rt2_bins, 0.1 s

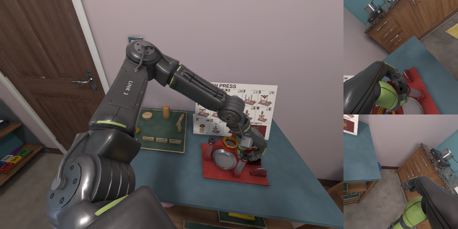R 423 -296 251, 0 0 -100, 100 0 0, 96, tips 15 -12 123, 21 106 124, 4 106 125, -13 107 122, -28 104 102. L 473 114 151, 0 1 -100, -71 70 1, 18, tips 16 -30 124, 23 -62 125, 5 -63 125, -10 -43 56, -22 -42 51. Base. Head 51 38. Camera 77 65 574, 50 61 -62, 77 -63 0

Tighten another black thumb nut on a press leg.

0 128 128 128 128 128 128 0 128 128 128 128 128 128 128 128 128 128 128 128 128 128 128 128 128 128 128 128 104 246 128 128 128 128 128 128 128 128 128 128 128 128 128 128 128 128 128 128 128 128
